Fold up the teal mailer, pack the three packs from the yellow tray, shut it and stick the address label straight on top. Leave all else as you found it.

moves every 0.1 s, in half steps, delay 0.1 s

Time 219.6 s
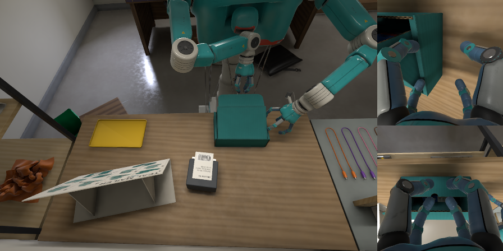C558 R551669405498593463567473431030t500478623i522500623m500522624r478500623e486610395 L582683363456590502567531567080t500546623i547500623m500453623r453500623e658618407

R496506486500498500500
R493512475500496502500
R493514477
R498514484498500500500 Lm500500501
R498514486496500498500
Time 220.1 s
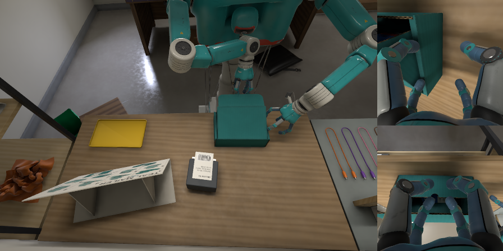C558 R550672401498593463569474432030t500478623i522500623m500522624r479500623e484611395 L582683363456590502567531567080t500546623i547500623m500453623r453500623e658618407

R500516482492500499500
R499518476490500501500
R499520476492500501500 Li494500501
R499518470494500501500 L500514504
R499514468496500498500
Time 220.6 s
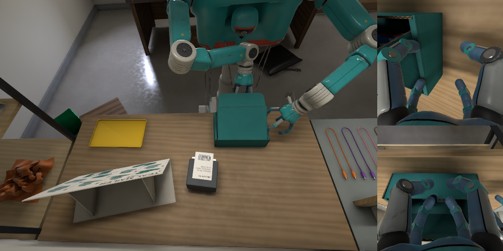C558 R550677395498590456569469434030t500478623i522500623m500521624r478500623e484612396 L582683363456590502567531568080t500546623i547500623m500453623r453500623e658618408

R498506464
R498500462 Li494500500
R498494460
R498492460e493480495
R497492458e493480495 Li493500500
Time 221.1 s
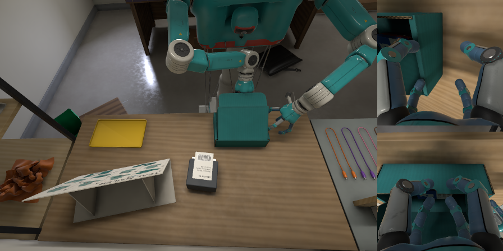C558 R549678386499589454569468435030t500478623i522500623m500521624r478500623e482612396 L582683363456590502567531568080t500546623i547500623m500453623r453500623e658618408

R497494458500500500500
R498496460498500500500 Lm500500499
R498496466496500500500
R500498478
R499500492500500502500
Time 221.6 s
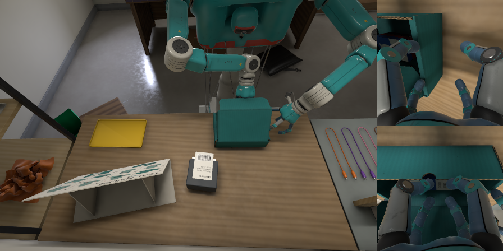C558 R549676377499587451569465436030t500478623i522500623m500521624r478500623e481609395 L581683363456590502566531568080t500546623i547500623m500453623r453500623e658618408

Li493500501m500500501
R502500498502500500500
R500500502t500496500i504500500m500504500r496500500
R500496518t500488500i512500500m500513500r488500500
R501494542t500480500i520500500m500521500r480500500 Li493500501m500500501
